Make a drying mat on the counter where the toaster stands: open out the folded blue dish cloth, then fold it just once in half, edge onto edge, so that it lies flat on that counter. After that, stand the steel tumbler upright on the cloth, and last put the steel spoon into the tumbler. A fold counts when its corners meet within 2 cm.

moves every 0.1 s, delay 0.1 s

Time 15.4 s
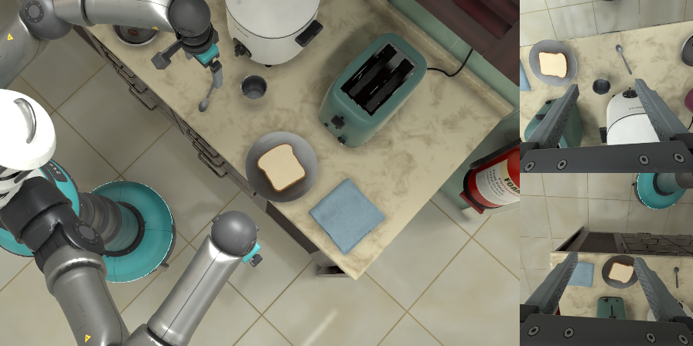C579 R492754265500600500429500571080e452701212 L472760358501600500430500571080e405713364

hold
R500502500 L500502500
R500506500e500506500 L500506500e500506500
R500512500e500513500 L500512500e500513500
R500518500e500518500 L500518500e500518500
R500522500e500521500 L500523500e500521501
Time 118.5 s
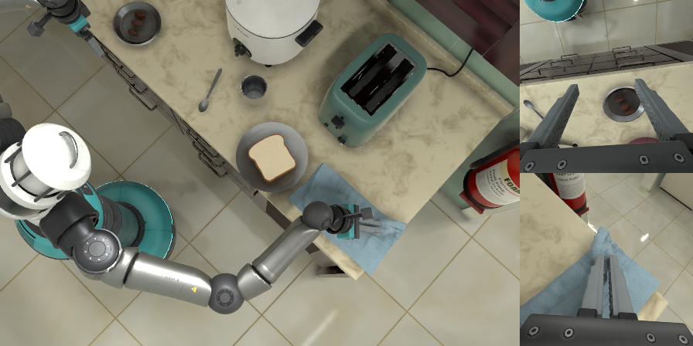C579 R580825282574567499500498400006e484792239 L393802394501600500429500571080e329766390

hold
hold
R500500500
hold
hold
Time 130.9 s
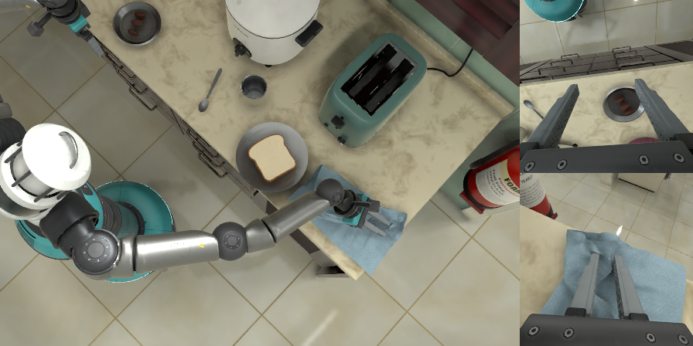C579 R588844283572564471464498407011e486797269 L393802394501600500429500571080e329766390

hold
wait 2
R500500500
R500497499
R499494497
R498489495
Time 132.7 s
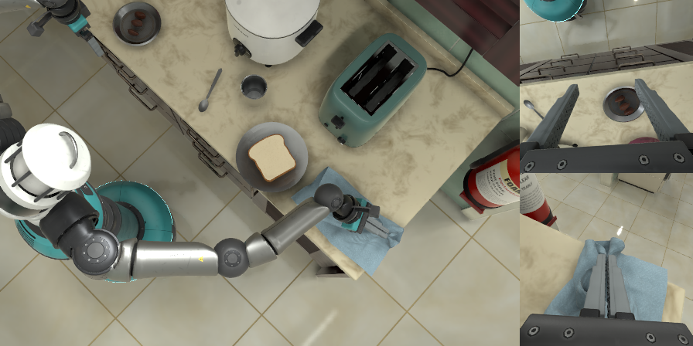C579 R587839280572564473465500406002e487796261 L393802394501600500430500571080e329766390

R501508502501500500500
hold
hold
hold
R500501500
R500503500
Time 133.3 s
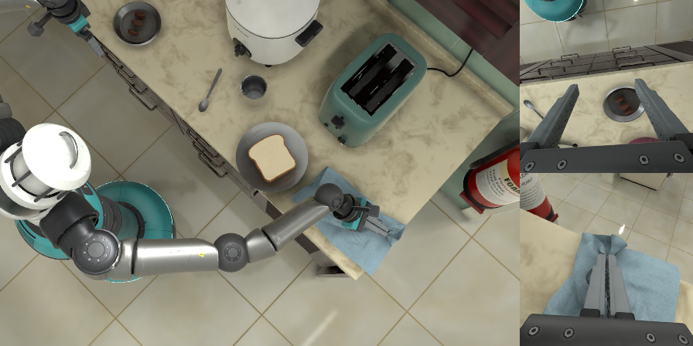C579 R587842281572565473464501407002e486797263 L393802394501600500430500571080e329766390

R500504500
R500504500
R500505500
R500505500
R500505500
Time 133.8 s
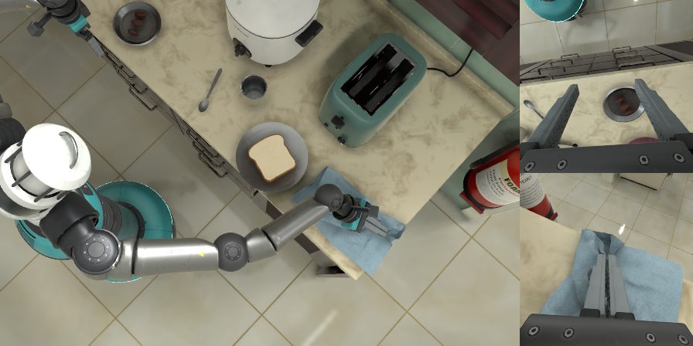C579 R587844281572564473464501407002e486798263 L392802394501600500429500571080e329766390

R500500500
hold
hold
hold
hold
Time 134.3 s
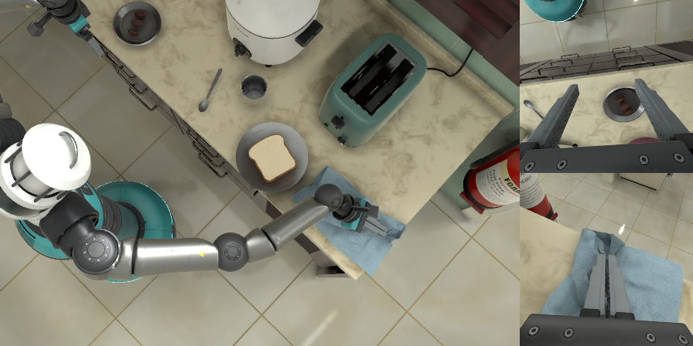C579 R587843281572564473464501407002e486797263 L393802394501600500429500571080e329766390

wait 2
R500501501500500500515
R501501504
R503501507500500500527
R504500509
R503500508
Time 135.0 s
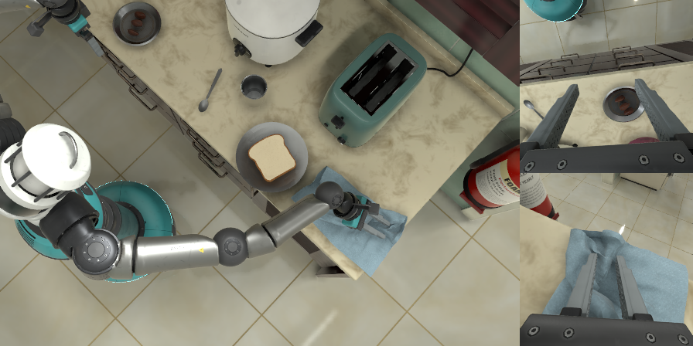C579 R588844283572564473464501407034e486797268 L393802394501600500430500571080e329766390

R502500505
hold
hold
hold
R500495500500498500500
R500489500500496500500
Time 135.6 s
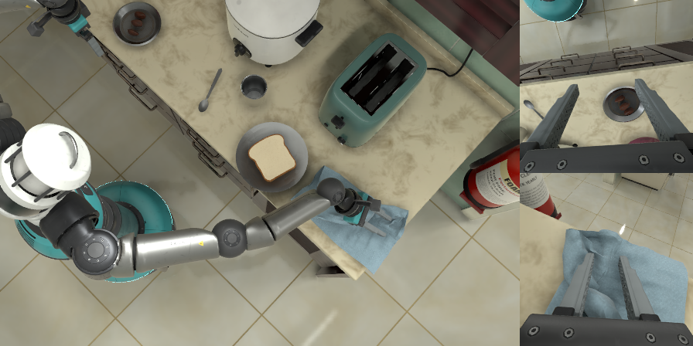C579 R589844285572564474465501406035e486797269 L393802394501600500430500571080e329766390

R500486499499495500500
R499487499499496501500
hold
R500498500500499500500
hold
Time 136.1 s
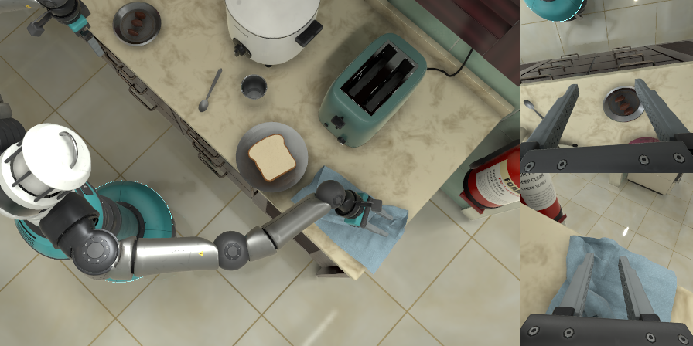C579 R588838284573565477471500404035e487795263 L393802394501600500429500571080e329766390

hold
R500500500500497500492
R501500500500494499500
R502500499501490499500
R501500501501487499500
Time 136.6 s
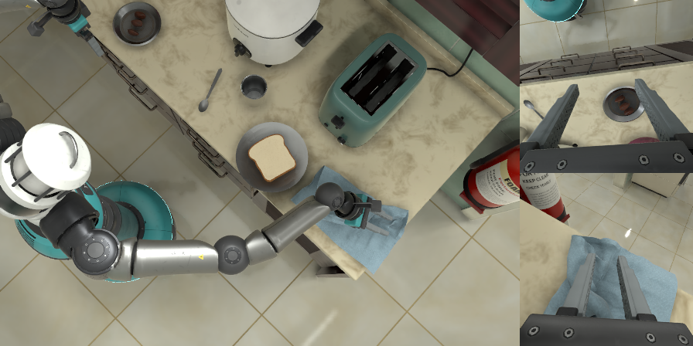C579 R589838284575564482477500403027e487795258 L393802394501600500430500571080e329766390

R501500500500484499500
R501500501500482498500
R501500501500482498500
R501500501500483498500
R501500501500483499500
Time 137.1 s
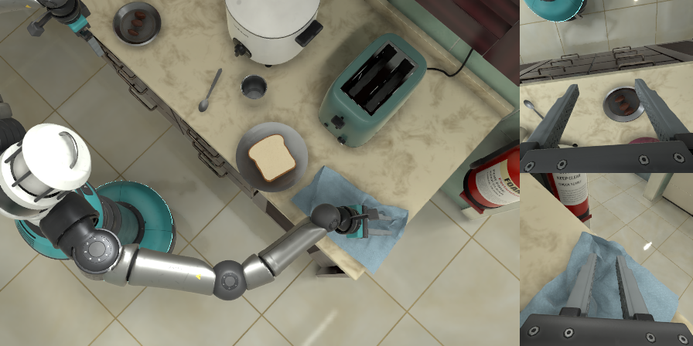C579 R589837285579561506507500400027e485796244 L393802394501600500429500571080e329766390

R500500501501484499500
R500500500501488499500
R500500500500492499500
hold
R500500500
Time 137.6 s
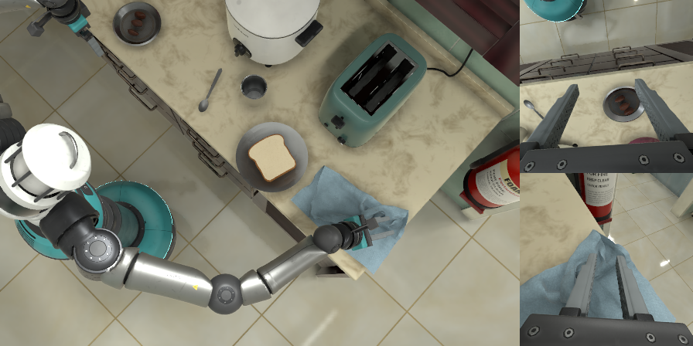C579 R589837285577559523528500404027e484795239 L393802394501600500430500571080e329766390

hold
hold
R500500500500502500496
R501500500500505500500
R501501500500510501500
R501502500500513501500
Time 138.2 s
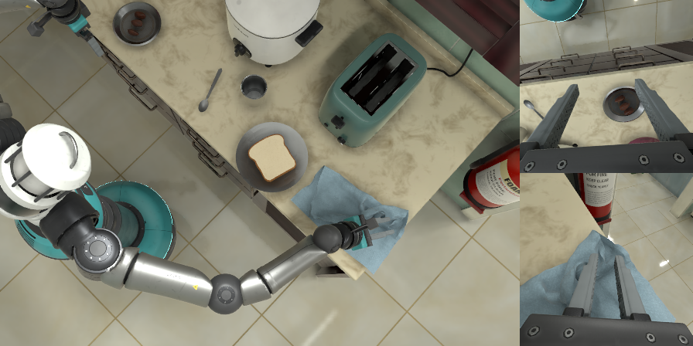C579 R589837285578559520524500403023e484796241 L393802394501600500429500571080e329766390

R501501500500515501500
R501501499500517501500
R501501498500517501500
R501501499500517502500
R501501499500517502500
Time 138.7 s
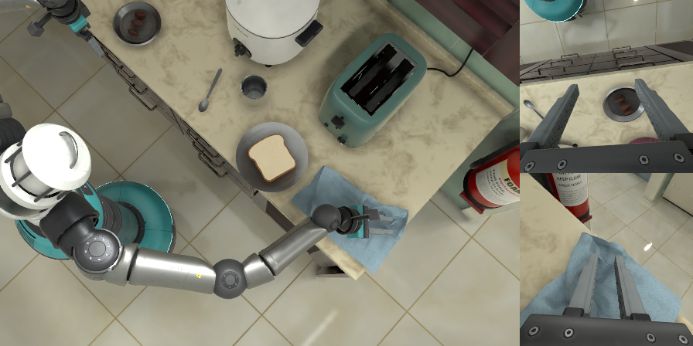C579 R590838284579561497495501400023e486796252 L393802394501600500430500571080e329766390

R500502500500517501500
R500502499499516501500
R500502499499515501500
R500502500500512501500
R498502499500508501500e489493551
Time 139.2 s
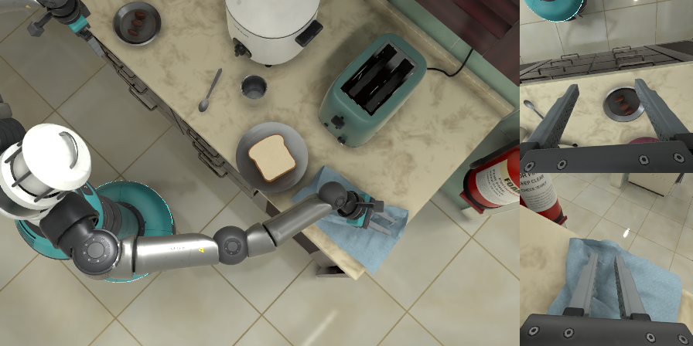C579 R590840284572564474466500406023e485795275 L393802394501600500429500571080e329766390

R497500498500505500500
hold
hold
hold
hold
